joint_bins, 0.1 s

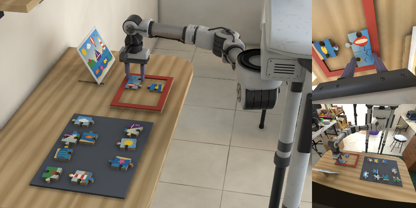R joints 78 86 -85 72 -95 93 -93, 699 -420 31, 0 1 -100, 100 -6 0, 48. Torso joints 629. Base. Camera 312 1278 1030, 15 -83 -54, -99 -17 -2

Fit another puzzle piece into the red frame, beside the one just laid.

128 128 128 128 128 128 128 147 128 128 128 128
